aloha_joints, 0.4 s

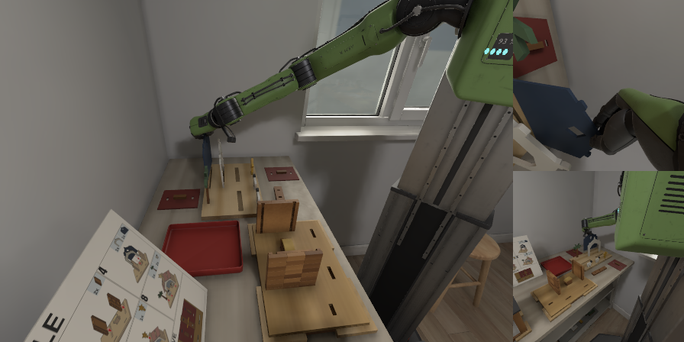R joints -13 61 78 -67 28, 304 -724 211, -52 -63 -57, 80 -59 -7, 2, tips 15 37 124, 24 55 126, 7 54 126, -10 41 59. Torso joints 919. Base. Camera 749 8 536, -62 -61 -50, -72 69 4
[-0.221, 1.067, 1.353, -1.176, 0.492, 0.02, 0.015, 0.037, 0.124, 0.024, 0.055, 0.126, 0.007, 0.054, 0.126, -0.010, 0.041, 0.059, 0.919, 0.000, 0.000, 0.000]

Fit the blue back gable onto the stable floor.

[-0.277, 1.127, 1.490, -1.319, 0.513, 0.00, 0.015, 0.045, 0.122, 0.023, 0.052, 0.124, 0.006, 0.050, 0.124, -0.010, 0.041, 0.059, 0.919, 0.000, 0.000, 0.000]
